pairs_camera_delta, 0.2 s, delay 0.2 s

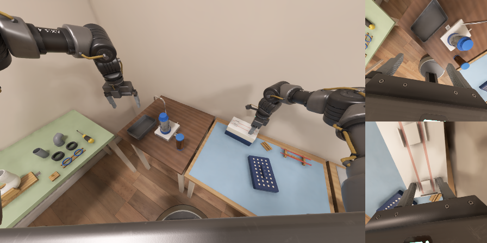R 440 50 771, 0 66 75, 60 -60 53, 56. L -281 -82 609, 0 66 75, 100 -3 2, 110. Base. Camera 715, 0 -66 -75

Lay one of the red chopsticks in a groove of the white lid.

R: position x=+11 y=-7 z=-17 rotation rx=+0.4 ry=-0.3 rz=-0.4 | L: position x=+0 y=+0 z=+0 | base forward=+0 left=+0 turn_left=+0.0
